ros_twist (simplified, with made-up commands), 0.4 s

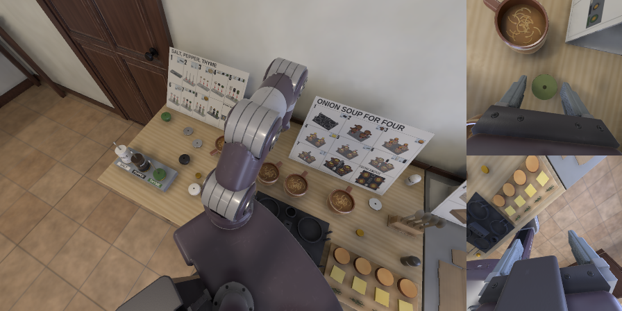R 240 -332 1173, 0 -1 -100, 0 -100 1, 94. L 345 426 918, -20 37 -91, 88 47 0, 68. Base. Head 55 60. Camera -20 55 1690, 29 41 -87, 82 -57 0

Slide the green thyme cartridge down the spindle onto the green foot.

right_twist: {linear: {x: 0.001, y: 0.000, z: 0.000}, angular: {x: 0.00, y: 0.00, z: 0.00}}
right_gripper: {position: 0.094}
left_twist: {linear: {x: 0.000, y: 0.000, z: -0.030}, angular: {x: 0.00, y: 0.00, z: 0.00}}
left_gripper: {position: 0.068}
cmd_vel: {linear: {x: 0.000, y: 0.000}, angular: {z: 0.000}}
head: {pan: 0.00, tilt: 0.00}
